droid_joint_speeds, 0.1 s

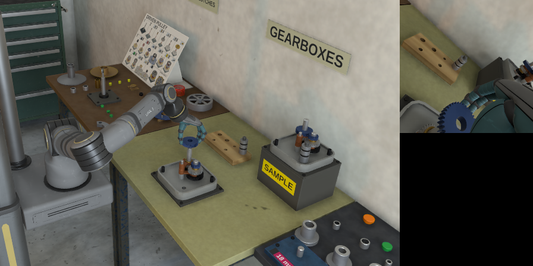R joints 97 73 110 124 -90 69 45, 445 -124 156, -1 0 -100, 98 -19 -1, 47, tips 13 8 105, 20 67 105, 5 68 105. Torso joints 538. Base. Camera -259 -1198 947, 49 71 -51, 84 -54 6

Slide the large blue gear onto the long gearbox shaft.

[0.00, 0.01, -0.09, 0.04, -0.08, -0.07, 0.04, 0.60, 0.000, 0.000, 0.000, 0.000, 0.000, 0.000, 0.000, 0.000, 0.000, 0.000, 0.000, 0.000, 0.00]
